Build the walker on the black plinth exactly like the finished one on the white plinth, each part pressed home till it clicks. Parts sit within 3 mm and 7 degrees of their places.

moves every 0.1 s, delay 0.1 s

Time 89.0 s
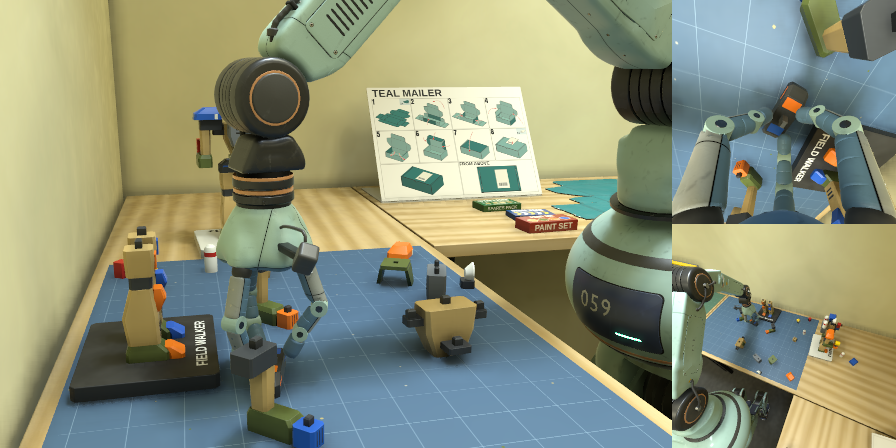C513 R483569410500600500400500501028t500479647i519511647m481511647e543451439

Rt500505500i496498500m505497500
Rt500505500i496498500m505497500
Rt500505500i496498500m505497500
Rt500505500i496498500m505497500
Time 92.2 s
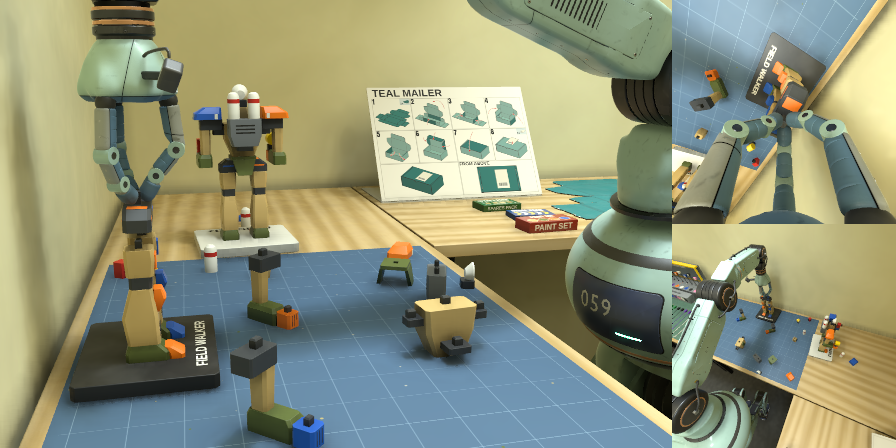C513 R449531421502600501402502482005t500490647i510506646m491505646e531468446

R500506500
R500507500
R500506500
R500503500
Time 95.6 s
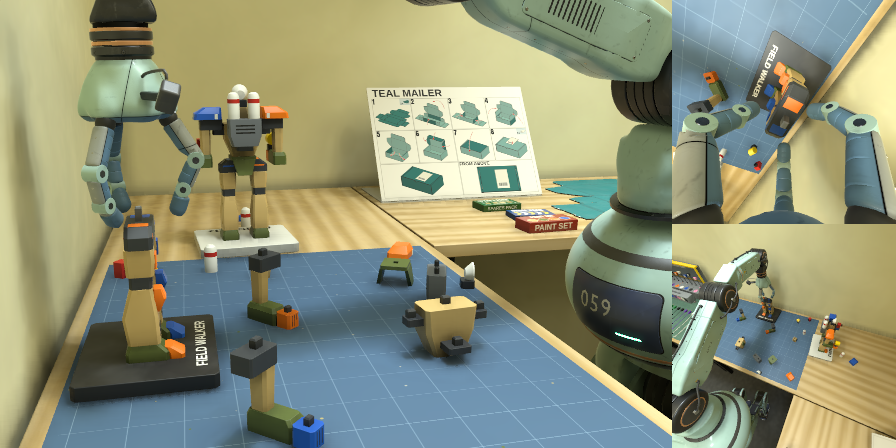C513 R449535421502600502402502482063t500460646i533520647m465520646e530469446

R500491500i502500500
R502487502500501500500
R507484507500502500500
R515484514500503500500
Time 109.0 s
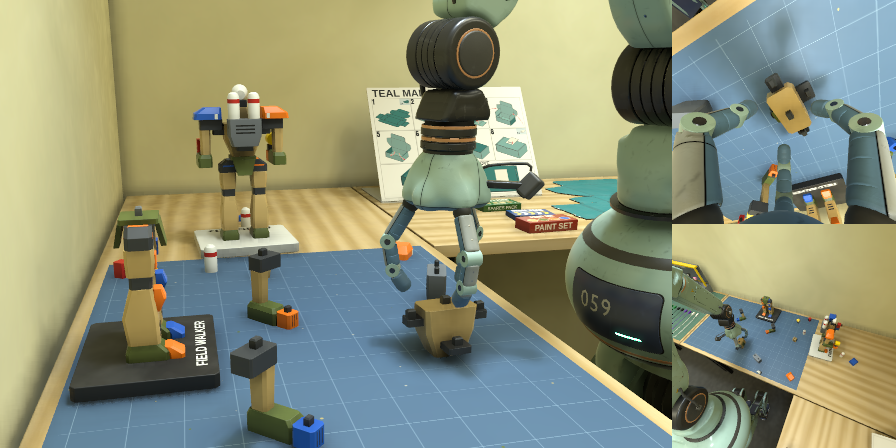C513 R532562430500600500433500426069t500457646i537521646m463521646e569424450

R500516500
R501508500
R501503500
R500500500
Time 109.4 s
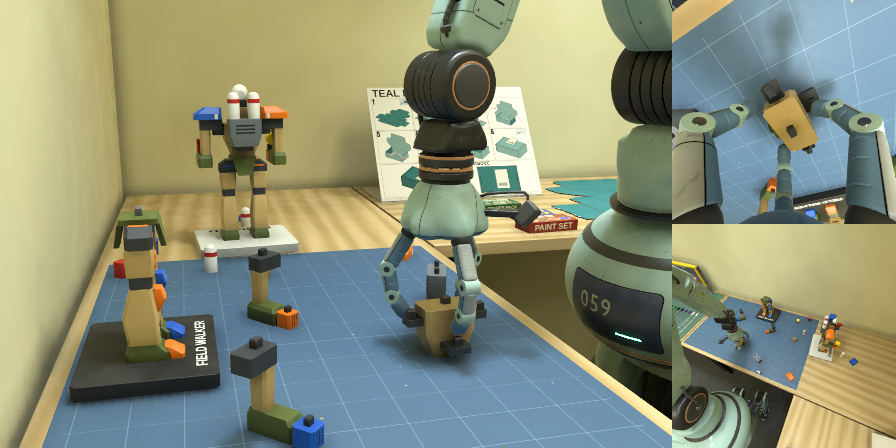C513 R532567430500600500433500426069t500457646i537521646m463521646e566427448

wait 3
Rt500505500i496497500m504497500
hold
Ri496497500
Rt500504500i496498500m504498500
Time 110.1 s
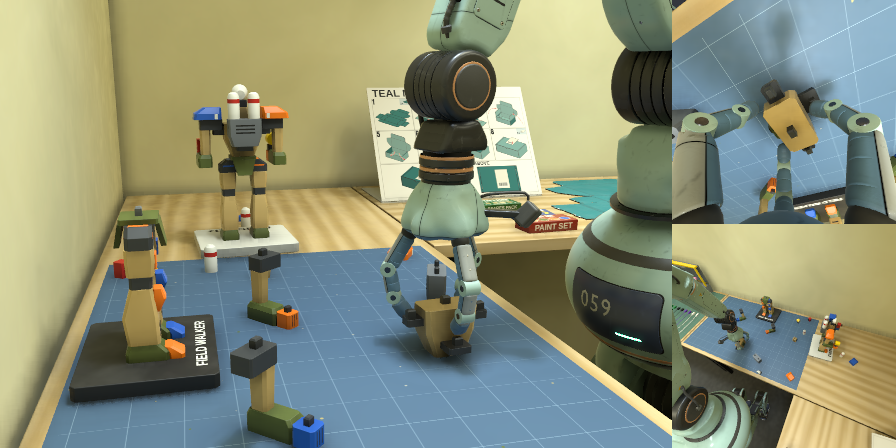C513 R532567430500600500433500426061t500462646i534519647m466519646e566427448

Rt500504500i496498500m504498500
Rt500504500i496498500m504498500
Rt500504500i496498500m504498500
Rt500499500i499500500m501500500
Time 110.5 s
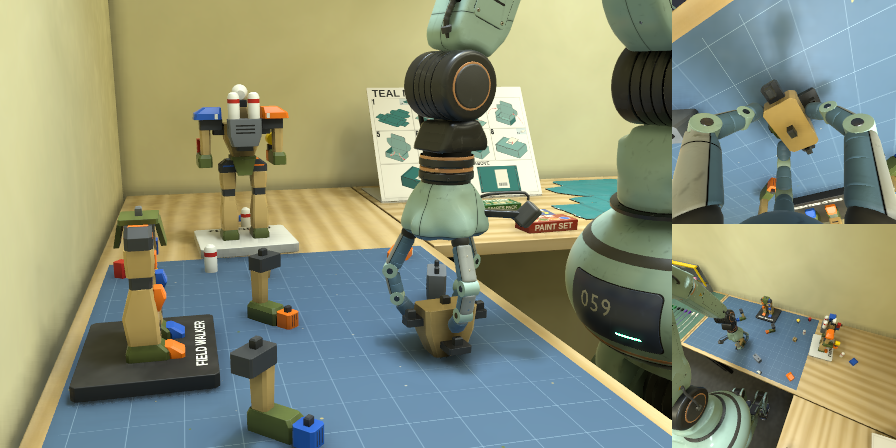C513 R532567430500600500433500426054t500465647i531518647m470517647e566427448

Rt500504499i494496498m506497498
Rt500509498i487492496m512493496
Rt500514496i482490494m517490494
Ri483490494m516491494
R500497500t500513496i481489493m515494495
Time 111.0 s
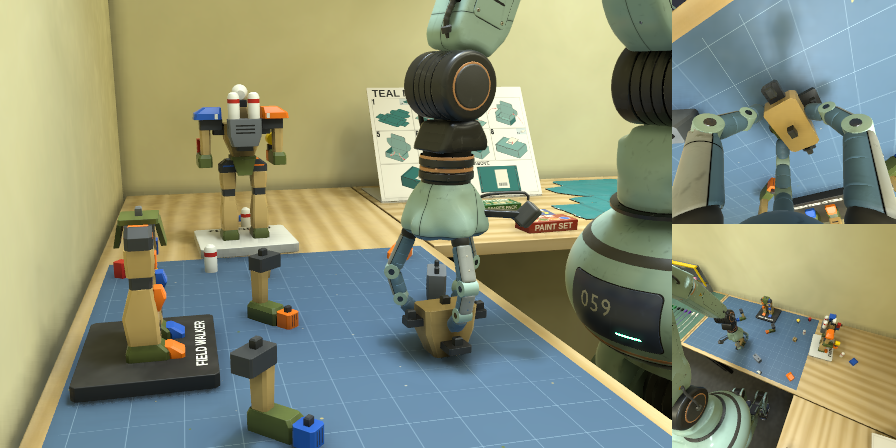C513 R532567430500600500433500426048t500468646i529517646m473513645e566427448

R499491500i481488493m515495495
R494483499500503500500
R486474498500509500500i483488493
R475467497500515500500
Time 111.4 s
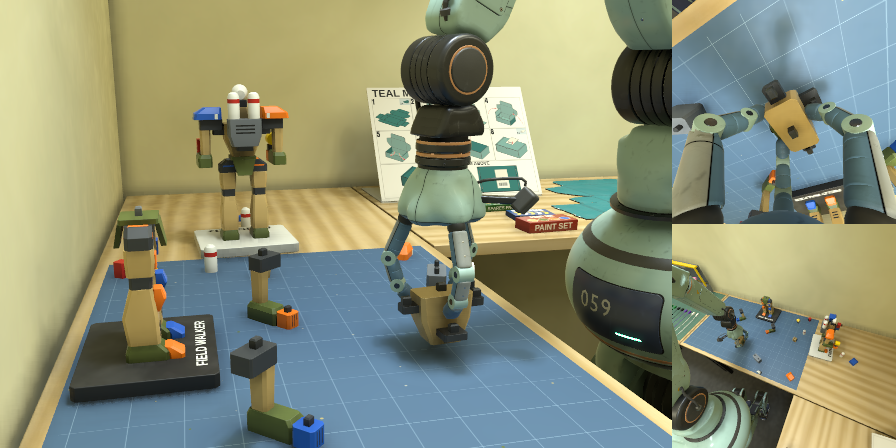C513 R527558430500600500426500433048t500469646i529518646m473514646e570424451

R464463496500521500500m516496495
R457463495500525500500
R453465494500528500500
R452467494501529500500
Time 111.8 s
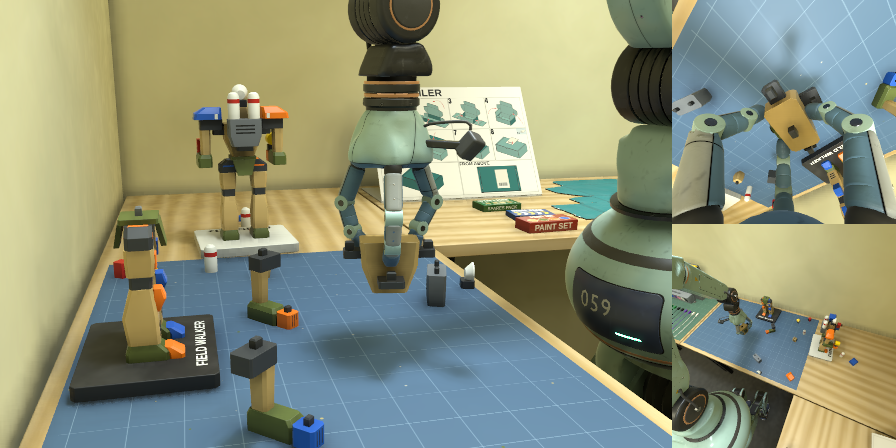C513 R511544428500600500408500461048t500469646i530517646m474514646e570423453

R452469495501529500500
R451471494500529501500
R450472494500530501500
R449473494500531501500i482487493m515497495
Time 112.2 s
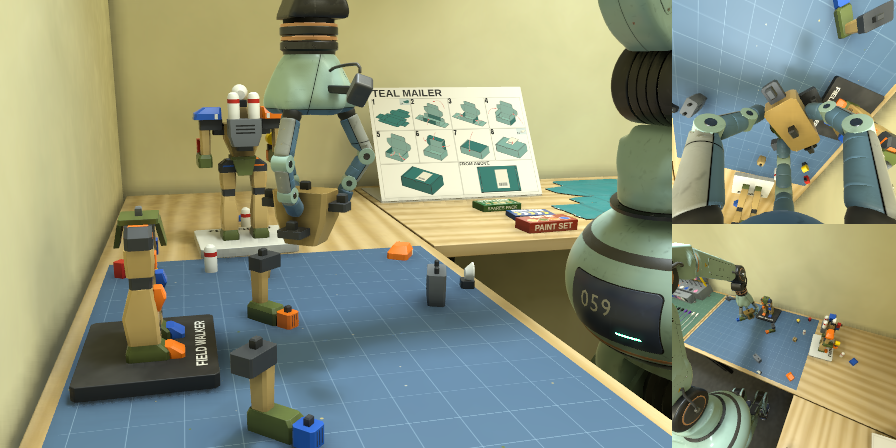C513 R489531426501600500400501506048t500469646i530517646m474514646e561429452

R449475493500531501500
R447477493500531501500
R446480493500532501500
R450486494500529501500
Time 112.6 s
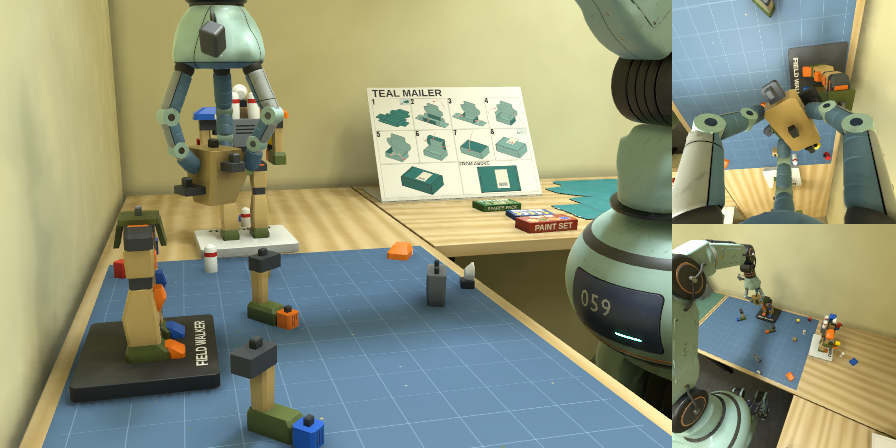C513 R466521423501600501414500551048t500469646i531517647m474515646e546443449

R458494495499525501500
R470502496499518501500
R484507498500509501500
R493507499500504501500
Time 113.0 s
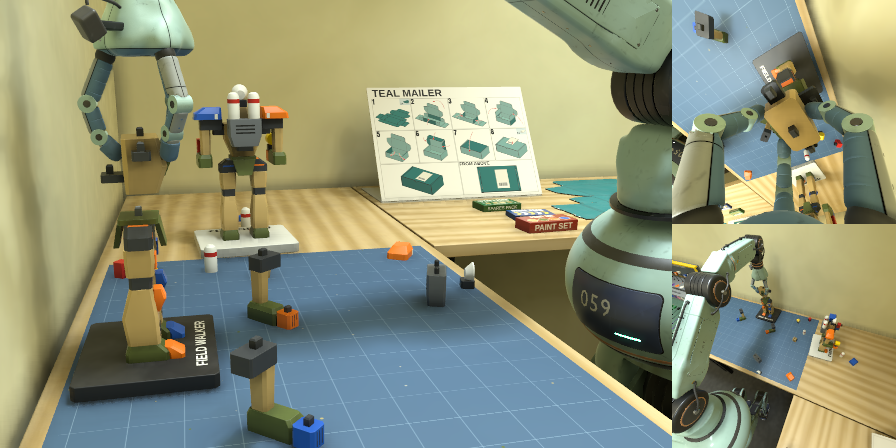C513 R452521422501600500432500573048t500469646i531517647m474515646e535460447

R498503499
hold
hold
R500501499501502500500
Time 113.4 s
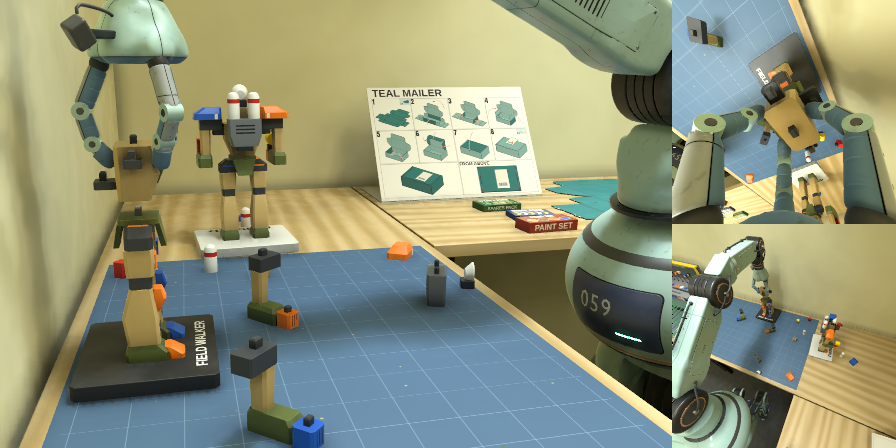C513 R451521421500600500433500574048t500469646i531517647m474515646e534460447

R501502498501503500500
R501504499501502500500
R500505500i481488493m514497496
R500506500
